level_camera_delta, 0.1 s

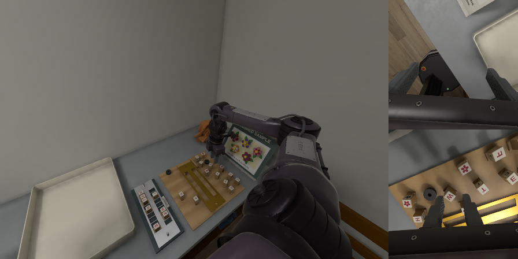R 107 576 547, 0 100 0, 32 0 -95, 30. L -470 375 -33, 0 100 0, -1 0 100, 110. Base. Camera 667, 0 58 82, 100 0 0

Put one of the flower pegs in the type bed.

R499500503500496500500 L500500500 B500500500
